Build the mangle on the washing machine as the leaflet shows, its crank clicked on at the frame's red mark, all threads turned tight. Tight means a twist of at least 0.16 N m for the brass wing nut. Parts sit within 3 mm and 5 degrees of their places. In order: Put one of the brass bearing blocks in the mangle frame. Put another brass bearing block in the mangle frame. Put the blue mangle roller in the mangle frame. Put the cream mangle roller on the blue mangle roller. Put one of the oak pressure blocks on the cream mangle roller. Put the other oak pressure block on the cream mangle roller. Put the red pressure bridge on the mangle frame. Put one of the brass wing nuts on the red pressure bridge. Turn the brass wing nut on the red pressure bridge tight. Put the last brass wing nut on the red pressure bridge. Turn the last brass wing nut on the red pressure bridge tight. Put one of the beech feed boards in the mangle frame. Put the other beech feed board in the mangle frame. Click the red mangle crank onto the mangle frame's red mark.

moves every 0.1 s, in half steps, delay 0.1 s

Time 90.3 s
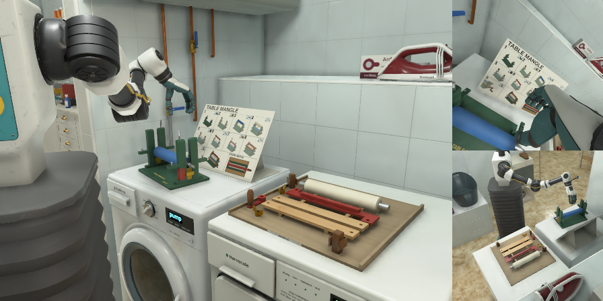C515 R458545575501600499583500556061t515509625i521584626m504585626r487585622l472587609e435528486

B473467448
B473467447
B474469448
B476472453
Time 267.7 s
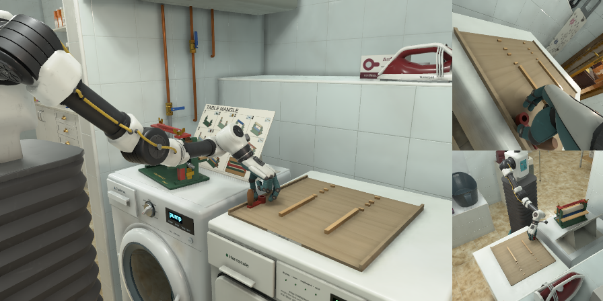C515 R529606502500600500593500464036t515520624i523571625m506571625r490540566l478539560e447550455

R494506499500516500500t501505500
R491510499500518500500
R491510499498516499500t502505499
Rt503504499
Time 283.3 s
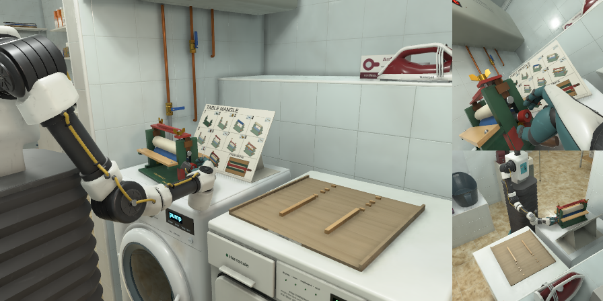C515 R468594545444513582572459556041t515519624i523575625m506574625r490540562l479539556e436576428

R524490463r500501501
R533480450r500501501
R536464445r500501501
R527442444
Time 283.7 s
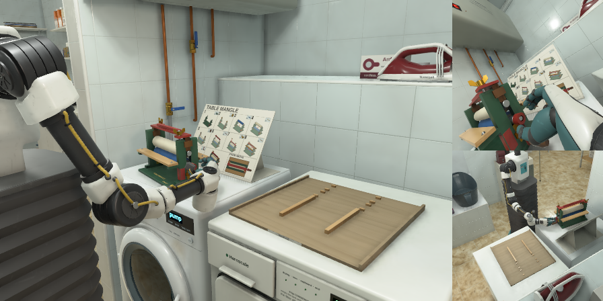C515 R472593539444514582572459556040t515519624i524574625m506574625r490540565l478539559e439576422

R510426446r500500501
R490414453
R476404458
R467402460
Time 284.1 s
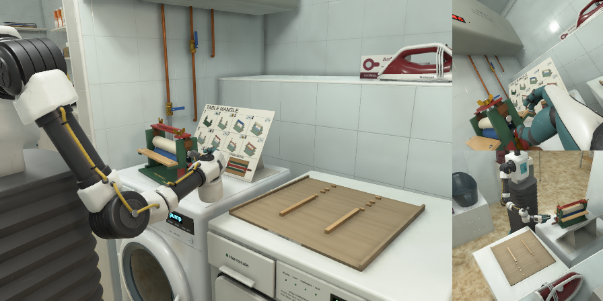C515 R477578526444514582572459556040t515519624i524574625m506574625r490540566l478539559e442576407

R469410466
R479442481502498501500
hold
hold
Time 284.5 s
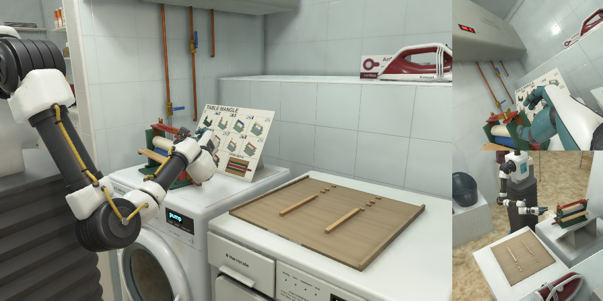C515 R471562519444514582572459556040t515519624i524574625m506574625r490540566l478539559e440576398

hold
hold
hold
R498498503
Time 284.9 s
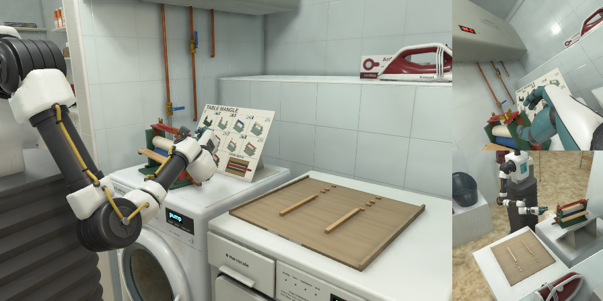C515 R471561519444513581572459556040t515519624i524574625m506574625r490540566l478539559e441576398

hold
hold
hold
hold
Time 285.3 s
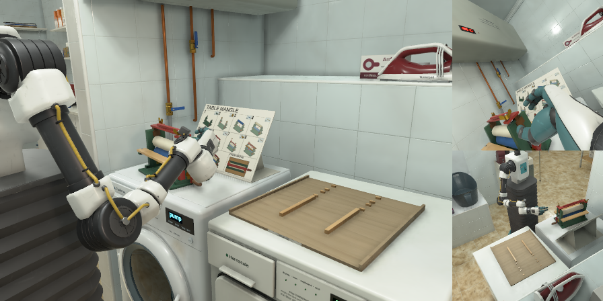C515 R471561520444513581572459556040t515519624i524574625m506574625r490540566l478539559e441576398

hold
hold
hold
hold
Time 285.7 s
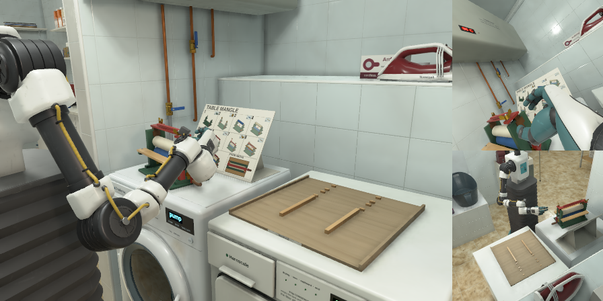C515 R471561520444513581572459556040t515519624i524574625m506574625r490540566l478539559e441576398

hold
hold
hold
hold
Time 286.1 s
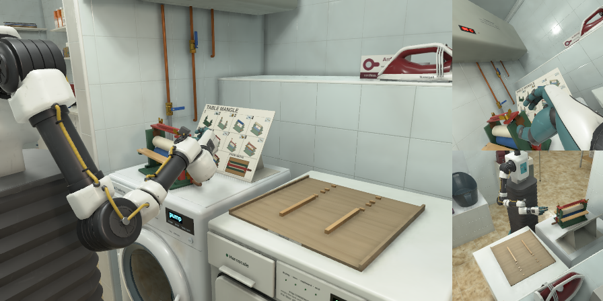C515 R471561520444513581572459556040t515519624i524574625m506574625r490540566l478539559e441576398

done
